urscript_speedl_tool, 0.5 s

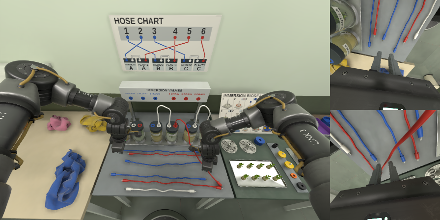R 230 702 258, 16 99 -5, 30 0 95, 21. L -228 604 311, -17 99 0, -1 0 -100, 21. Base. Head 0 45. Camera 782, 0 70 71, 100 0 0

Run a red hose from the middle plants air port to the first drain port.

speedl(in_tool([-0.083, -0.036, 0.007, 0.11, 0.04, 0.69]), a=5) # right
rq_move(206) # right
speedl(in_tool([0.000, 0.000, 0.000, 0.00, 0.00, 0.00]), a=5) # left
rq_move(207) # left
set_base([0.000, 0.000, 0.000])
set_head([0.00, 0.00])
